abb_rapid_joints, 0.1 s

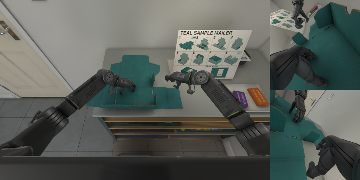R joints 23 41 -30 84 79 -48 -46, 543 -218 55, 14 17 -97, 62 75 22, 25, tips 13 13 91, 13 65 91, 5 37 63, -9 34 55, -18 32 50. L joints 35 23 -50 78 64 -58 -42, 513 48 14, 0 -1 -100, -31 95 -1, 68, tips 13 2 104, 17 -76 106, 3 -81 105, -11 -81 102, -23 -80 90. Torso joints 850. Base. Head 0 57. Camera 119 0 646, 54 0 -84, 0 -100 0
T_ROB_R: MoveAbsJ [22.5,40.7,-29.8,84.4,79.0,-48.1,-46.0], vmax, fine, tool0;
T_ROB_R: g_MoveTo 25.3;
T_ROB_R: Set_thumb [12.9,12.9,90.7];
T_ROB_R: Set_index [13.3,64.9,90.9];
T_ROB_R: Set_middle [5.4,36.5,62.8];
T_ROB_R: Set_ring [-8.8,33.7,55.3];
T_ROB_R: Set_little [-17.6,32.4,50.4];
T_ROB_L: MoveAbsJ [35.1,22.6,-49.8,77.5,64.5,-58.0,-42.4], vmax, fine, tool0;
T_ROB_L: g_MoveTo 67.9;
T_ROB_L: Set_thumb [13.0,1.9,104.3];
T_ROB_L: Set_index [17.0,-75.6,105.8];
T_ROB_L: Set_middle [2.9,-81.5,104.7];
T_ROB_L: Set_ring [-10.6,-81.4,102.4];
T_ROB_L: Set_little [-22.9,-80.4,89.6];
Set_torso [849.7];
Set_base [0.0,0.0,0.0];
Set_head [-0.1,57.3];

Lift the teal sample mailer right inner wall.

T_ROB_R: MoveAbsJ [14.2,45.6,-24.6,82.6,90.4,-48.5,-61.1], vmax, fine, tool0;
T_ROB_R: g_MoveTo 25.4;
T_ROB_R: Set_thumb [13.3,12.4,90.9];
T_ROB_R: Set_index [13.1,64.9,90.9];
T_ROB_R: Set_ring [-8.9,33.8,55.3];
T_ROB_R: Set_little [-17.2,32.4,50.4];
T_ROB_L: MoveAbsJ [34.8,22.0,-50.3,75.9,63.9,-57.3,-42.9], vmax, fine, tool0;
T_ROB_L: g_MoveTo 69.4;
T_ROB_L: Set_thumb [12.4,0.6,104.5];
T_ROB_L: Set_index [17.2,-79.2,105.5];
T_ROB_L: Set_middle [3.0,-82.0,104.8];
T_ROB_L: Set_ring [-10.5,-81.5,102.4];
T_ROB_L: Set_little [-23.0,-81.5,89.5];
Set_torso [848.8];
